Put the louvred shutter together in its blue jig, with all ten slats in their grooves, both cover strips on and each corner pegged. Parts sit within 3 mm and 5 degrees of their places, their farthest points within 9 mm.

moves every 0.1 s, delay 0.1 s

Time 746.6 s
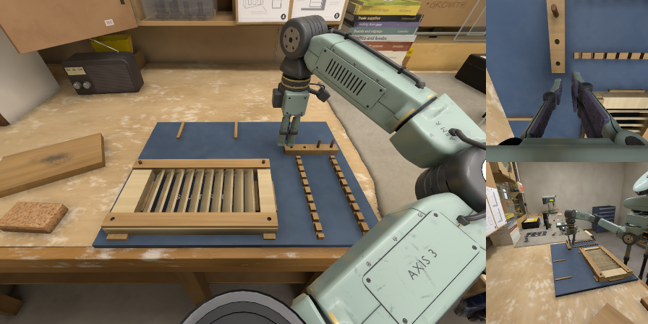C545 R530588369500600499500499400016e572551293 E500544

R548499509e505503492
R538500507e503502496
R525500504
R511500503
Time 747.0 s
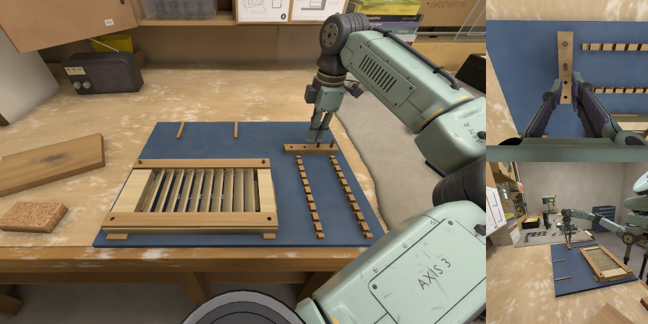C545 R549587372500600499500499400016e574550289 E500544

hold
hold
hold
hold
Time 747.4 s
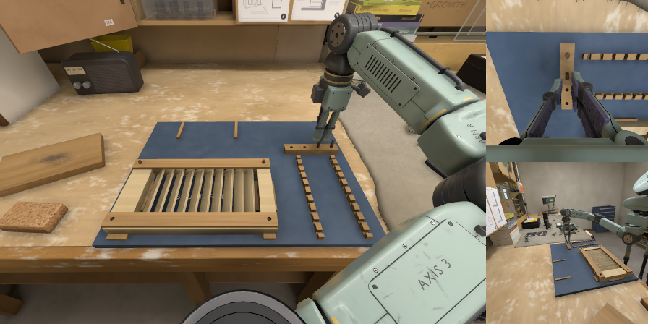C545 R552587373500600500500500400016e574551289 E500544

R500504500
R500508499
R500510499
R500509500
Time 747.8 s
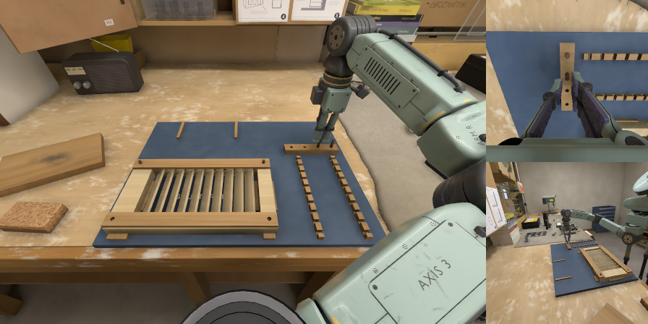C545 R552589373500600500500500400016e574551289 E500544

hold
R500502500
hold
R500500500500500500484
R500500500
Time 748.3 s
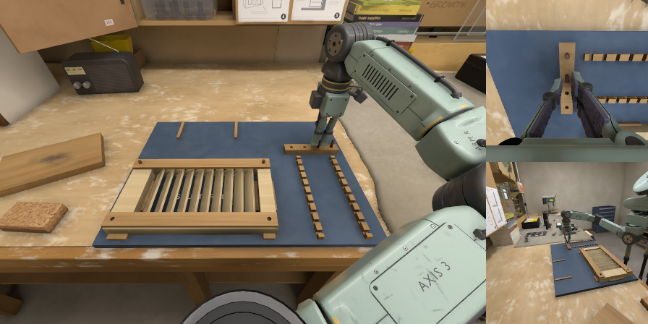C545 R552591373500600500500500400016e575553289 E500544

hold
hold
hold
hold
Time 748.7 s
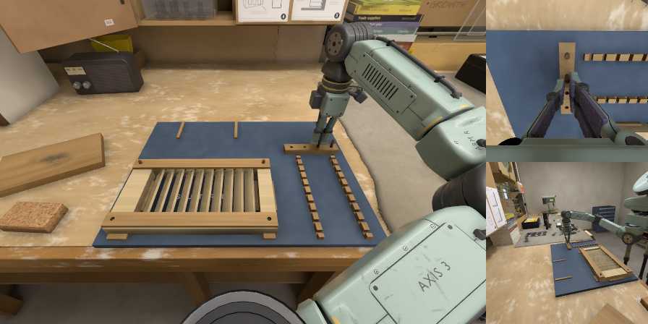C545 R552591373500600500500500400007e575553289 E500544

hold
hold
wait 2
R500491500
R499481499
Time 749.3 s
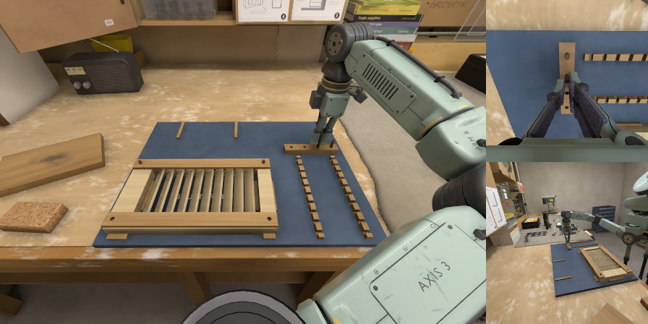C545 R552591373500600500500500400007e575553289 E500544

R496468495e495484497
R491464487e495479493
R482473472e502484482
R473489460e509493473
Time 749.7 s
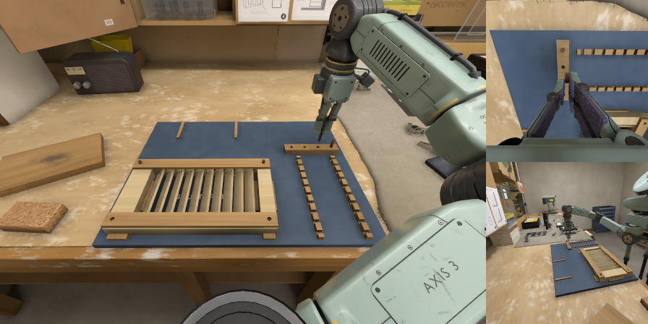C545 R550578369501600500500500400007e573547288 E500544

R469499453e511496469
R467501451e510497470
R467501452e508498472
R467501451e506497474
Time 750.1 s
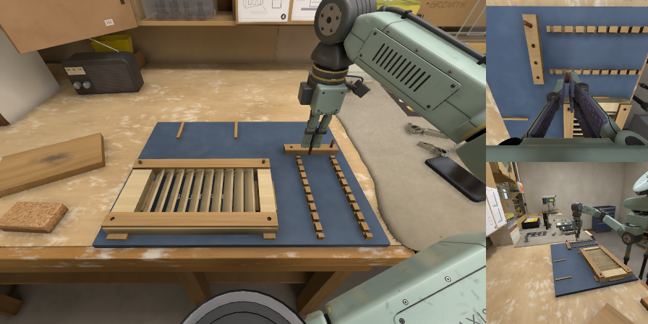C545 R537577350501600501500501400007e577544276 E500544

R468500452e505497476
R468500452e504496477
R467501451e502496478
R466501451e501495479
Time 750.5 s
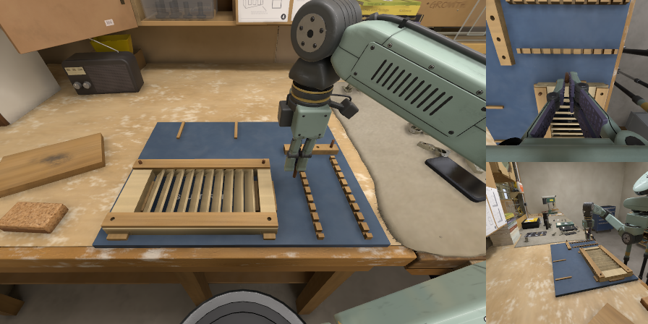C545 R524577331501600501500501400007e579543265 E500544

R467501452e500494482
R470503455e500494484
R479509468
R488514482
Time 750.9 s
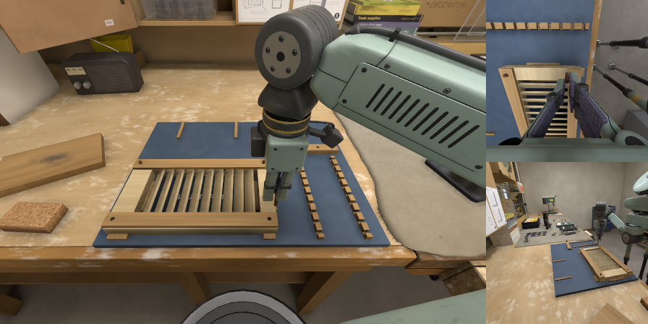C545 R511578312501600501501501400007e579540258 E500544

R495510494
R499504498
hold
R500500500
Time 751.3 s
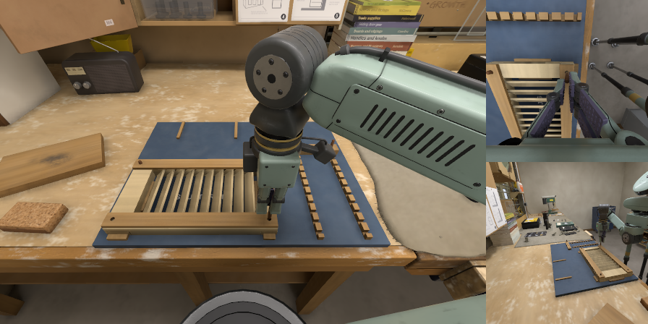C545 R509581309500600500500500400007e579541256 E500544

hold
R500502501
R500504501
R500505500
R500505500
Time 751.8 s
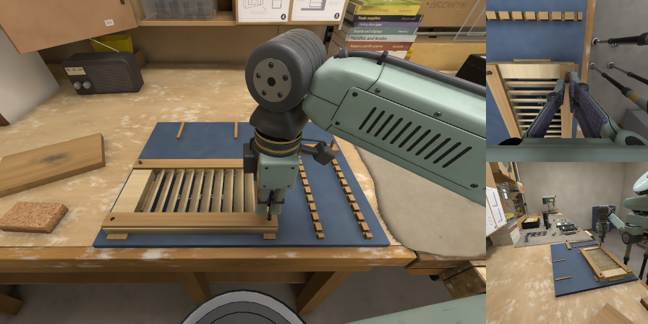C545 R509582310500600500500500400007e579541257 E500544

R500504500
R500504500
hold
hold
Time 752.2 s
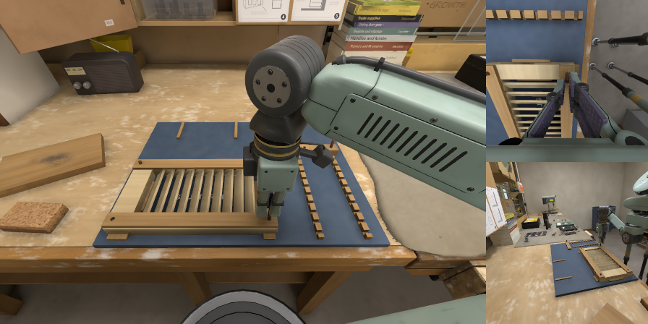C545 R509584309500600500500500400007e580542257 E500544

hold
R500501500
hold
R500503499
R500506499
R500506500
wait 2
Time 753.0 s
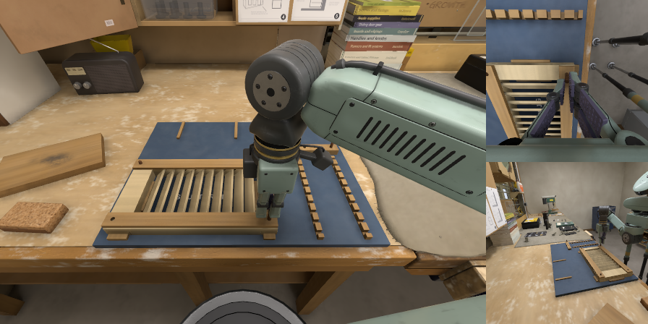C545 R509585309500600500500500400007e580543257 E500544

hold
R500502500
R500501500500500500510
R500500500500500500509
hold
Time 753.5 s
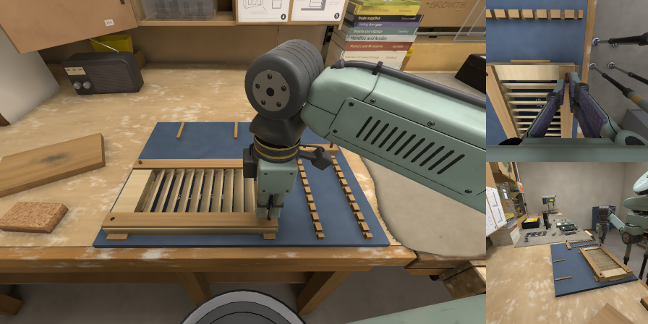C545 R509585309501600500500500400009e580543257 E500544

hold
R500499500
R500495500
R501492499500500500484e498495496
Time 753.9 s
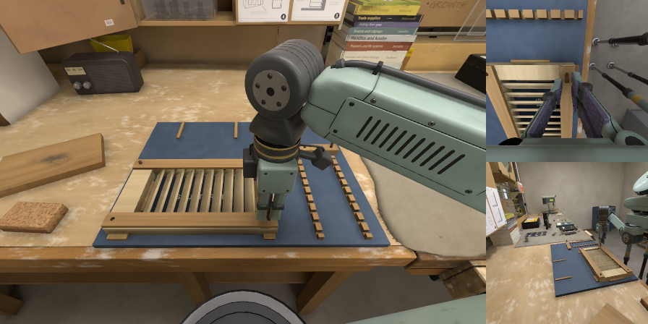C545 R509584309501600500500500400016e580543257 E500544

R503492498
R506495497
hold
hold
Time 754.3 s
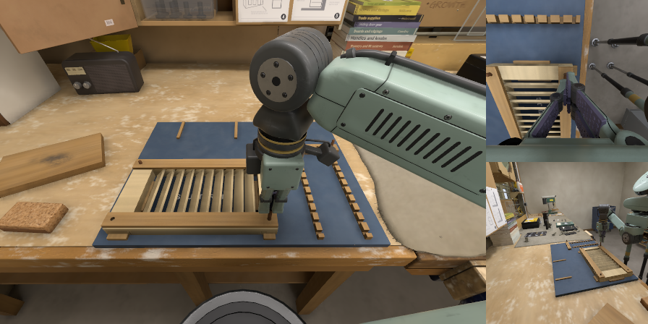C545 R511582308500600500500500400000e580542255 E500544

R500503500
R500506500
R500509500
R500510500
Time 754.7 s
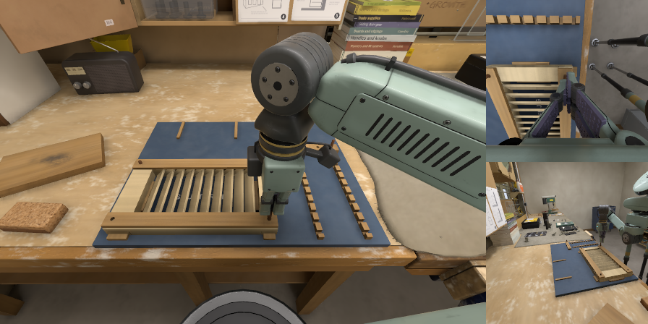C545 R511583309501600500500500400000e580543255 E500544

R500513499
R500516500
R500514500
R500511500
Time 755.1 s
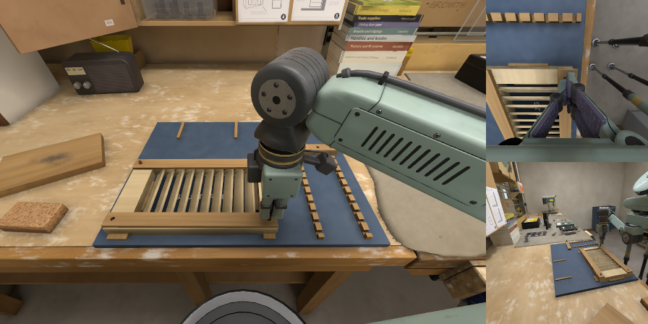C545 R511587309501600500500500400000e581544255 E500544

hold
hold
R500504500
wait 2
R500506500
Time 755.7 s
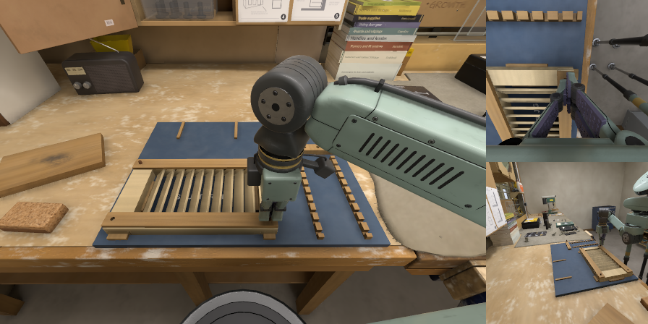C545 R511588309500600500500500400000e581545255 E500544

R500508500e500500498
R500510500
R501510500
hold
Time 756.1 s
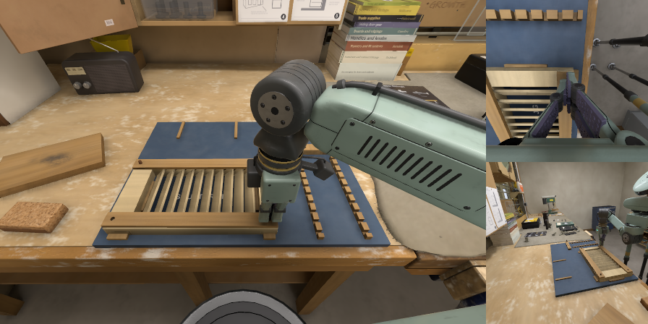C545 R511590309501600500500500400000e581545255 E500544

R500508500
hold
hold
R501502502
R504497505
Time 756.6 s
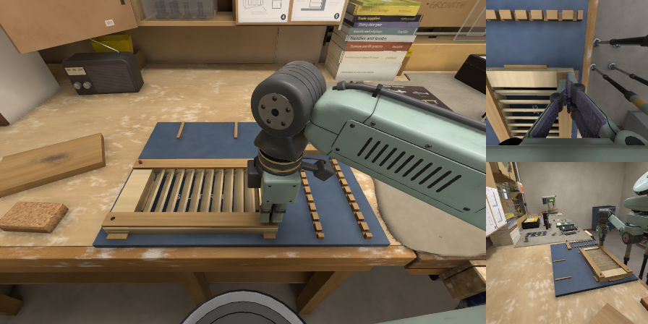C545 R511590309501600500500500400000e581546255 E500544

R514496518
R525496531500500500516e502505506
R532498540e502506509
R533499542e501505512
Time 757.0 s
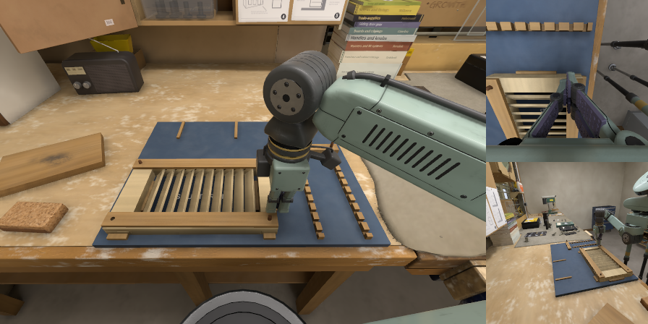C545 R516588315500600500500500400000e582547256 E500544

R534499543e501506515
R534499544e500505516
R535499544e499505518
R535499543e498504520
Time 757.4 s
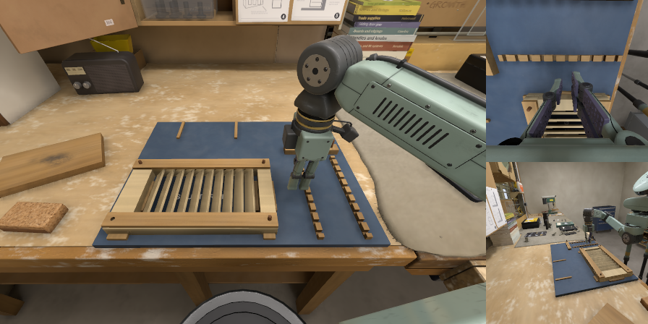C545 R530588333500600499500499400016e582549262 E500544

R535499544e497503522
R534499544e495502523
R534499544501501500500e494503525
R534499544e493503525
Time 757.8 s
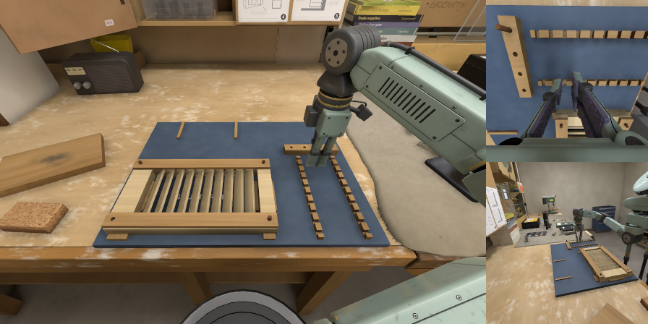C545 R544588350500600499500499400016e580551272 E500544

R535499544e491501528
R532499540e489500528
R524499532
R515499520
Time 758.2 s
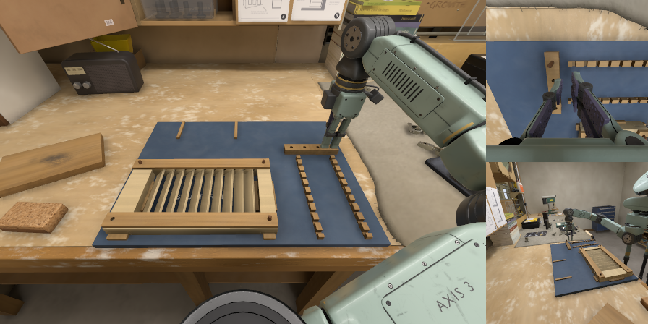C545 R558587367499600499499499400016e577552283 E500544

R508499510
R503499504
hold
hold
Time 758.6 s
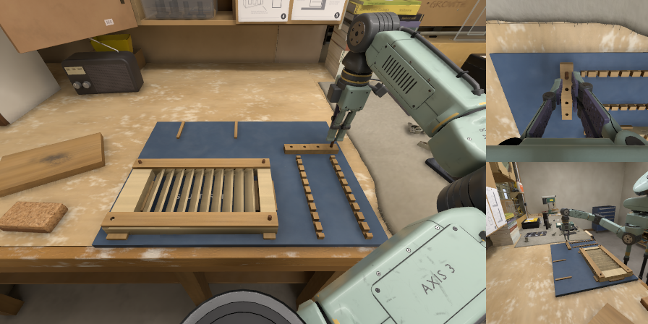C545 R562587373500600500499499400016e575552288 E500544

R500504500
R500508500
R500510500
R500509500
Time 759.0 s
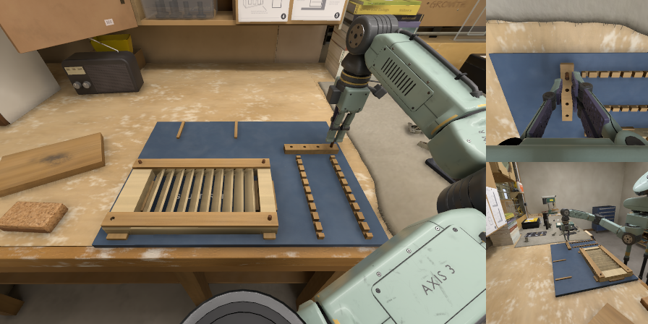C545 R562588373500600500499500400016e575553287 E500544

R500506500
hold
hold
R500500500500499500484
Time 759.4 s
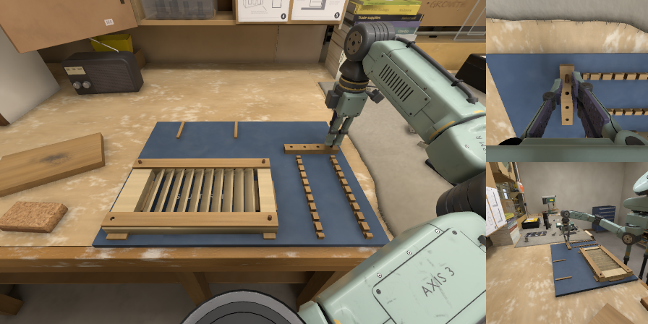C545 R562591373500600500499500400016e576554287 E500544

hold
hold
hold
hold
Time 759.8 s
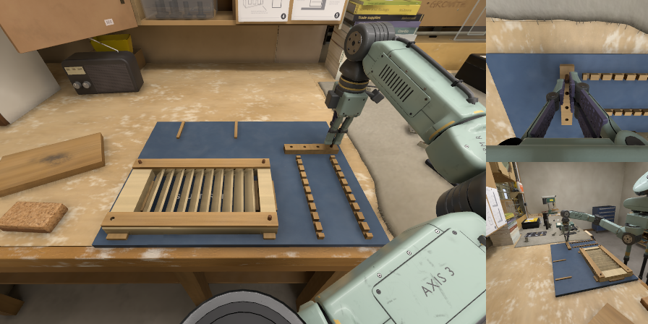C545 R562591373500600500500500400007e576554287 E500544

hold
hold
hold
R500491500
R498481500e496489500
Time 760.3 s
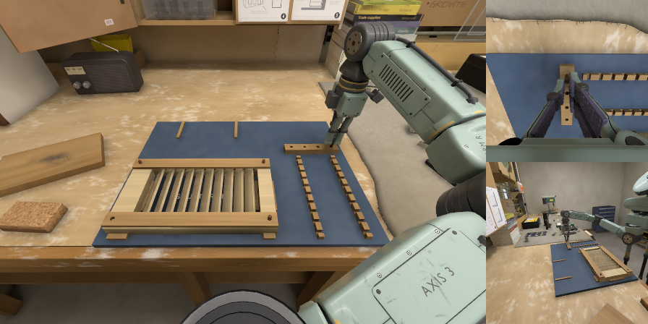C545 R562591373500600500500500400007e576554287 E500544

R490469496e494482499
R481465490e493478498
R467474484
R455488479
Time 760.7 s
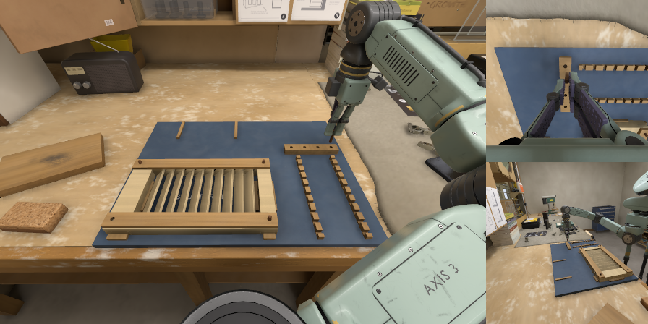C545 R558580371500600500500500400007e574548287 E500544

R448498476e502496492
R448500475e500493494
R447500475e498492496
R448501475e497493499
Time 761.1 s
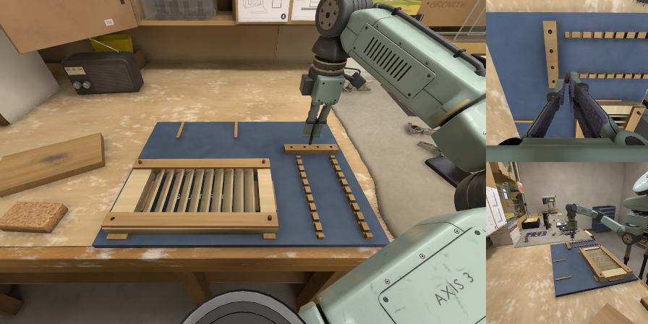C545 R539577362501600500500500400007e574545284 E500544

R448501476e496493502
R447501475e494491505
R447500475e491489507
R448500476e489488509
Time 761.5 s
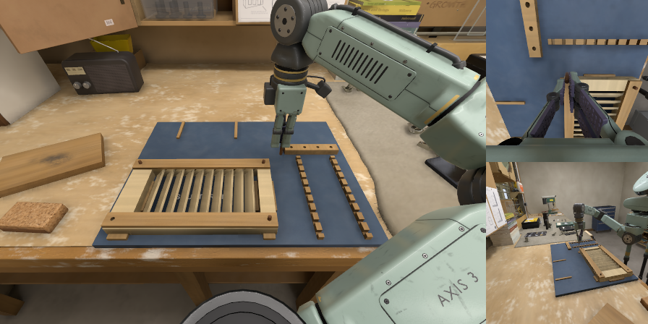C545 R517577352501600500500500400007e572541284 E500544

R447500476e487490514
R448500476e487500523
R448501476e485501526
R447501475e481502530
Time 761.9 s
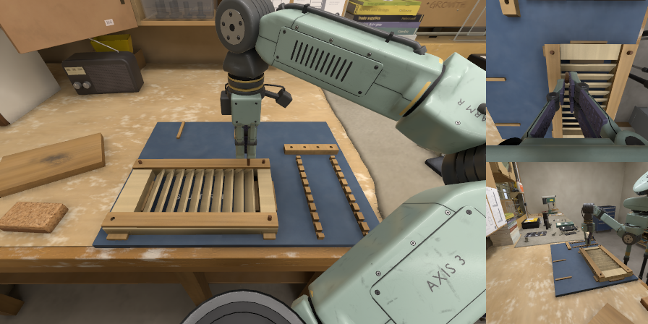C545 R496577342501600500500500400007e567537290 E500544

R448500475e477499531
R447500475e473503536
R448500476e469501536
R448500476e464502536
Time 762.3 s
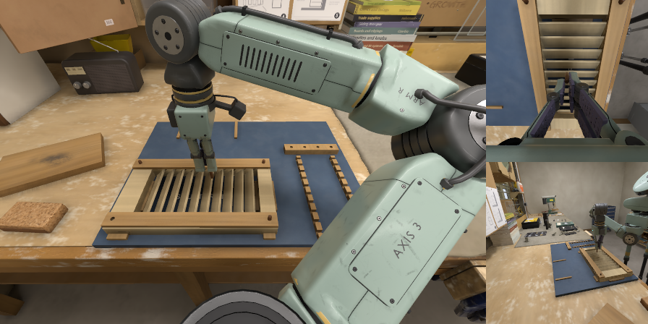C545 R475577332501600500500500400007e557537303 E500544

R447500475e459499534
R447500475e455501534
R449500476e452500530
R449500477e449503528
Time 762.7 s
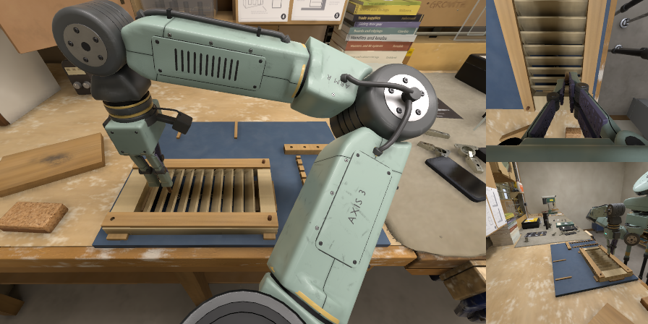C545 R453577321501600500500500400007e541537317 E500544

R449502476e446503524
R454504478e451500517
R466509484e463505514
R481512491e477514513
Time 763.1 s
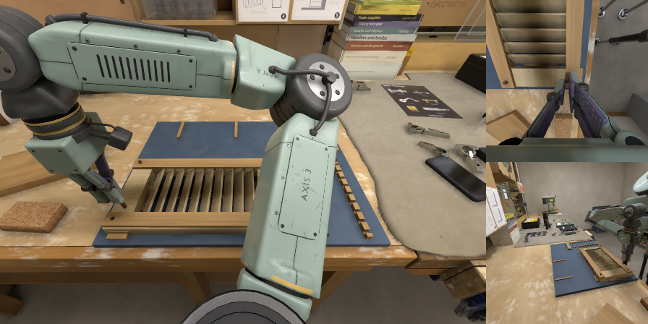C545 R433578312501600500500500400007e519537327 E500544

R493509497e491515509
R499503500e498507503
hold
hold
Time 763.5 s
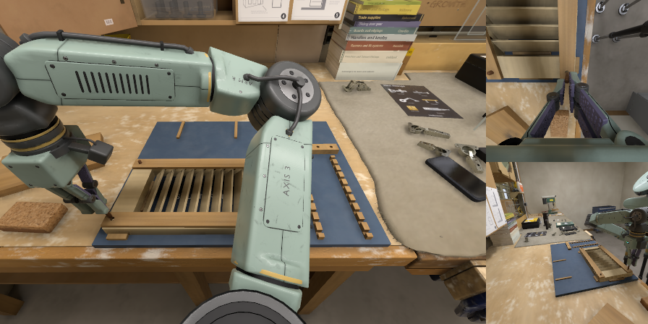C545 R428581309500600500500500400007e513541330 E500544

R500502500
R500504500
R500505500
R500505501
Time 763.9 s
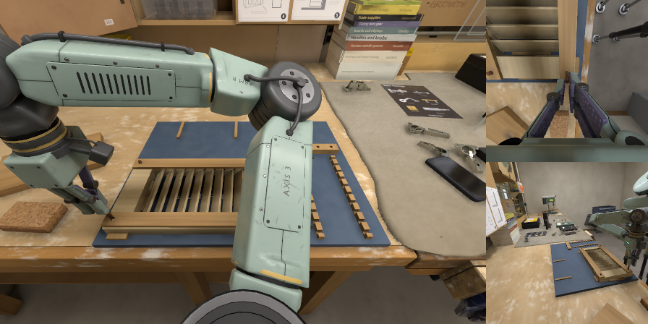C545 R428582309500600500500500400007e513541330 E500544

R500504501
R500504500
hold
hold
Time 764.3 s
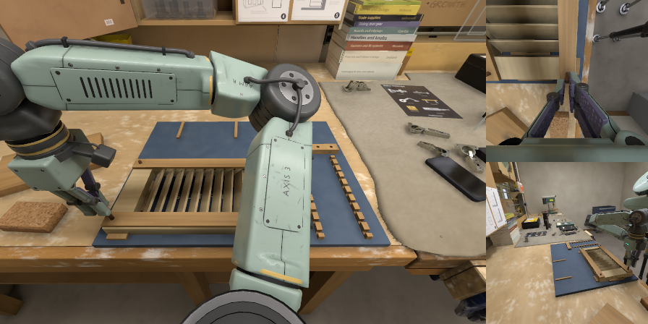C545 R428583310500600500500500400007e513542331 E500544

hold
R500501499
hold
hold
R500501499
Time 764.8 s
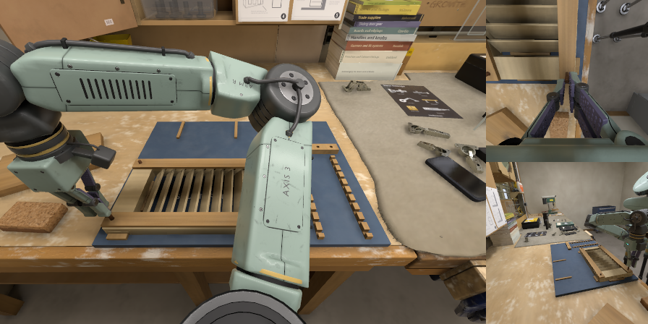C545 R428583309500600500500500400007e513542331 E500544

R500504499
R500508499
R500511500
R500512500
R500510500
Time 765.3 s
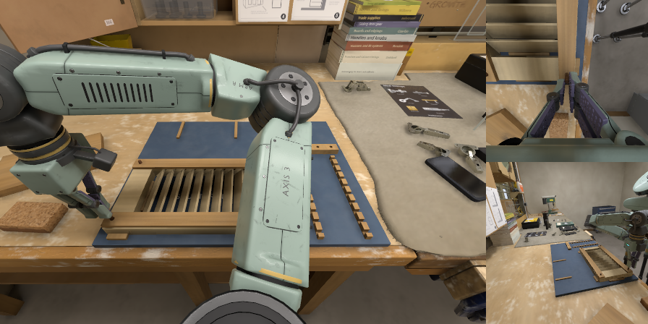C545 R428585309500600500500500400007e513543331 E500544

hold
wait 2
R500503500
R500501500500500500510
R500501500500500500509
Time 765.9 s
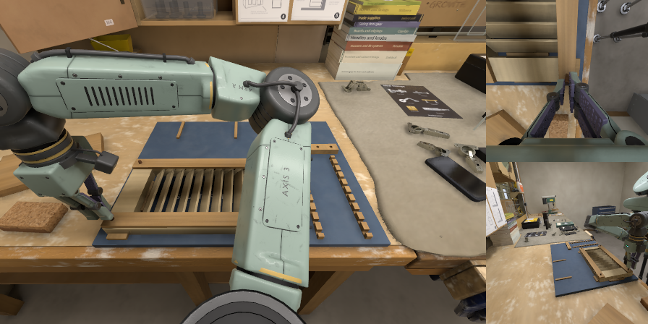C545 R428586309500600500500500400007e513543331 E500544

R500500500
hold
R500498500
R500493500
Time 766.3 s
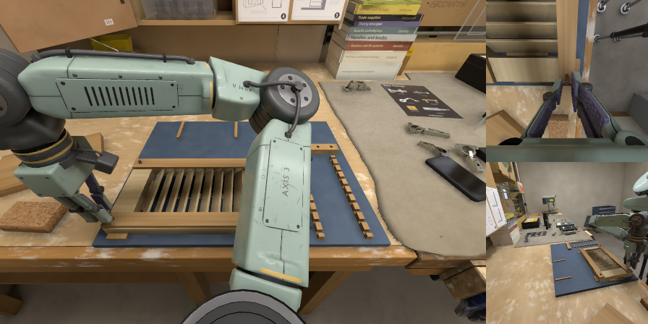C545 R428586309500600500500500400016e513544331 E500544

R501488500500500500484
R503488498
R505492496
R504496497
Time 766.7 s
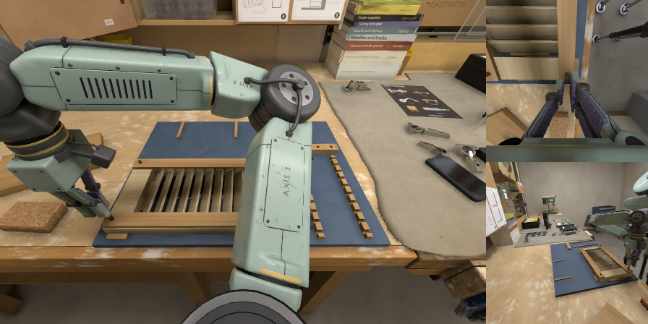C545 R428582309500600500500500400006e514542331 E500544

R502499499
R501502500
R500506500
R500509500e501500500
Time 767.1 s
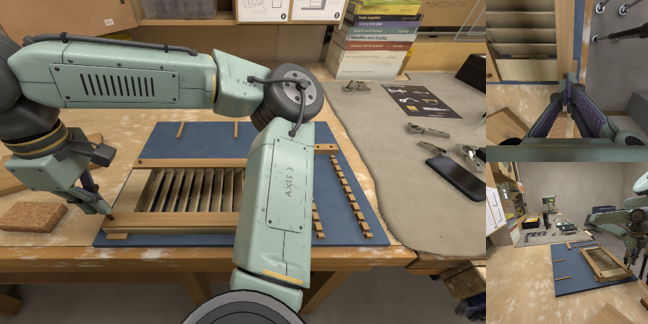C545 R429582308500600500500500400000e514542330 E500544

R500511500
R500511500
R500515500
R500514501
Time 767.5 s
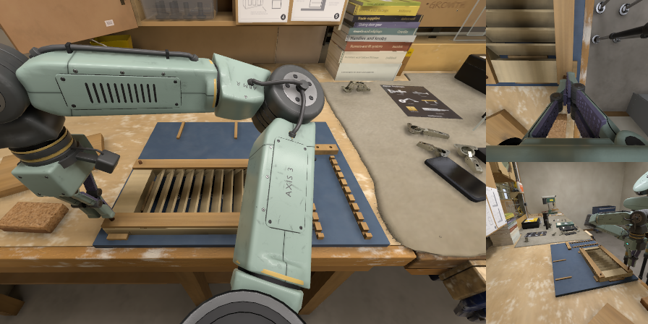C545 R429585308500600500500500400000e515543331 E500544

R501512500
hold
hold
R500503501
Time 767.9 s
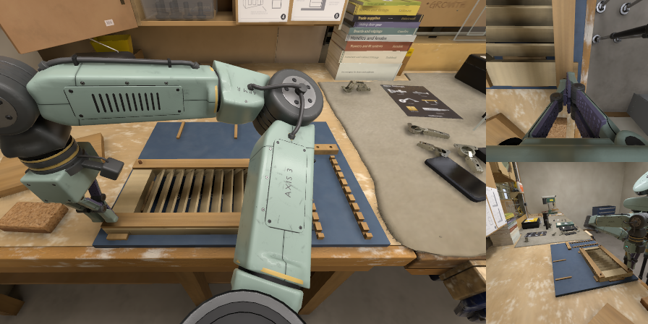C545 R429588308500600500500500400000e515544331 E500544

hold
hold
R500506500
R500508500
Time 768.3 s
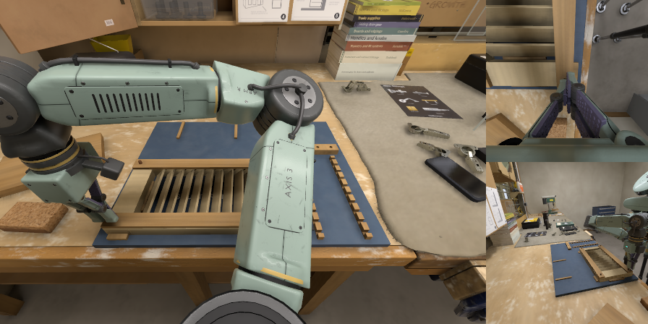C545 R429588308500600500500500400000e515544331 E500544

R500510501
R500509501
hold
R500508501
